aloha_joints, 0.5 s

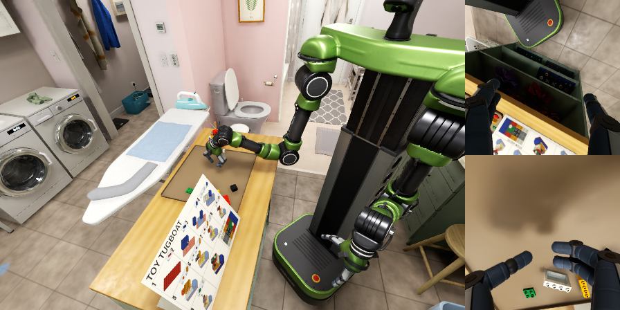R joints 31 3 116 -21 -82 -154, 441 -488 77, 2 -5 -100, -47 88 -5, 27, tips 0 -23 130, 12 21 131, -12 21 131. L joints 6 -16 142 -9 -101 -128, 360 211 105, 4 -40 -92, 56 77 -31, 126, tips 0 75 145, 12 -74 147, -12 -74 147. Torso joints 641. Base. Camera 787 325 880, -37 -66 -65, -84 54 -6
[0.108, -0.284, 2.477, -0.150, -1.763, -2.239, 1.00, 0.000, 0.075, 0.145, 0.012, -0.074, 0.147, -0.012, -0.074, 0.147, 0.543, 0.059, 2.028, -0.363, -1.425, -2.683, 0.21, 0.000, -0.023, 0.130, 0.012, 0.021, 0.131, -0.012, 0.021, 0.131, 0.641, 0.000, 0.000, 0.000]

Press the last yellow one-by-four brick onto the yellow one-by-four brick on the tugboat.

[0.109, -0.284, 2.477, -0.149, -1.763, -2.239, 1.00, 0.000, 0.075, 0.145, 0.012, -0.074, 0.147, -0.012, -0.074, 0.147, 0.199, 0.068, 1.967, -0.445, -1.425, -2.547, 0.22, 0.000, -0.023, 0.130, 0.012, 0.021, 0.130, -0.012, 0.021, 0.130, 0.641, 0.000, 0.000, 0.000]
